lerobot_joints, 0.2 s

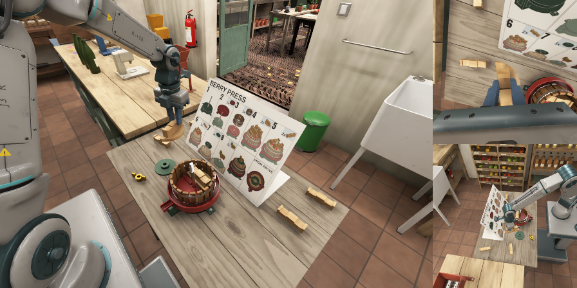R joints -49 29 -24 101 15 53 -3, 493 260 171, 0 0 -100, 38 -93 0, 21. Torso joints 552. Base. Camera 222 -280 582, 49 56 -67, 76 -65 0
{"j1.pos": -49.2, "j2.pos": 29.1, "j3.pos": -24.1, "j4.pos": 101.2, "j5.pos": 14.6, "j6.pos": 52.8, "j7.pos": -3.2, "grip.pos": 19, "t1.pos": 551.7, "forward.pos": 0.0, "left.pos": 0.0, "turn_left.pos": 0.0}

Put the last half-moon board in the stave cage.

{"j1.pos": -50.5, "j2.pos": 26.2, "j3.pos": -26.8, "j4.pos": 104.5, "j5.pos": 14.6, "j6.pos": 52.7, "j7.pos": 3.9, "grip.pos": 0, "t1.pos": 551.7, "forward.pos": 0.0, "left.pos": 0.0, "turn_left.pos": 0.0}
